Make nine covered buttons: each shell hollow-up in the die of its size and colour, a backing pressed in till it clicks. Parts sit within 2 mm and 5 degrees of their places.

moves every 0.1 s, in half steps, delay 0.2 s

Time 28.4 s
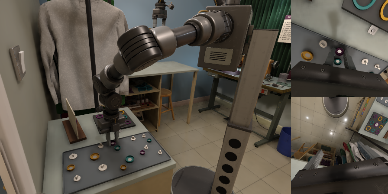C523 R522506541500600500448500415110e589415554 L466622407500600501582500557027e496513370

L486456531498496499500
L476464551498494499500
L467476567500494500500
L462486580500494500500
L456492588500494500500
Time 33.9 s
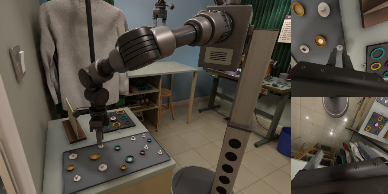C523 R523506541500600500448500415110e589415554 L454616402500600500498500600018e495513371

hold
hold
hold
hold
L500514500
L500526500
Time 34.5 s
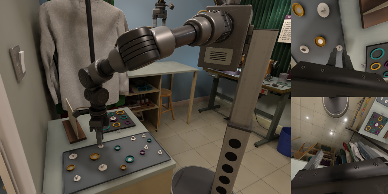C523 R523506541500600500448500415110e589415554 L454616402500600500498500600018e495513371

L500528500
L500522500
hold
hold
hold
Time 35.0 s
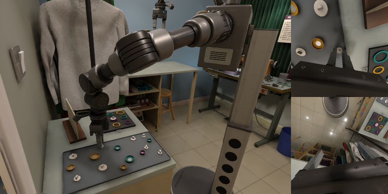C523 R522506541500600500448500415110e589415554 L453621402500600501499499600018e494516373

L500500500500500500482
L500500500
hold
hold
hold
hold
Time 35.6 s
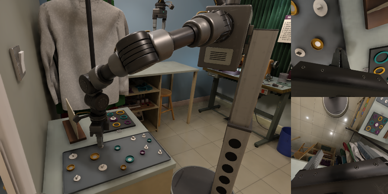C523 R523506541500600500448500415110e589415554 L453621402500600500499500600004e494516373

L502490501
L502472501
L506458507
L516452519
L525458540
L527468562
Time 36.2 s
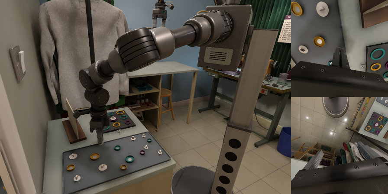C523 R522506541500600500448500415110e589415554 L455614403499600501499499600004e495513370

L517482582
L496490597
L476496604
L462500601
L455500596e453512591
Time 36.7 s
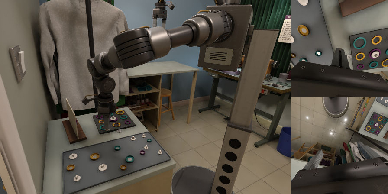C523 R523506541500600500448500415110e589415554 L456610424500600501499499600004e489515380

L453500595
L450498594
L451500595
L452502593
L460506585
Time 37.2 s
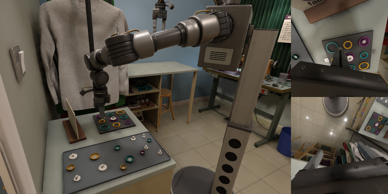C523 R523506541500600500448500415110e589415554 L445610446500600501498499600004e480518399

L469512572
L478516556
L487514533
L496506516
hold
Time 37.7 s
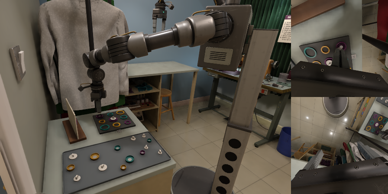C523 R522506541500600500448500415110e589415554 L437612465500600500499500600004e476520423

hold
hold
hold
hold
hold
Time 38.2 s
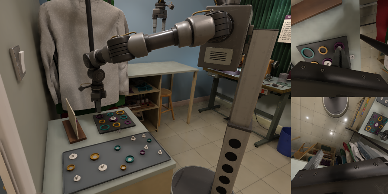C523 R523506541500600500448500415110e589415554 L437613466500600501499499600004e476521426

hold
L501514496
L501528496
L501530498
L497522501
L500520500
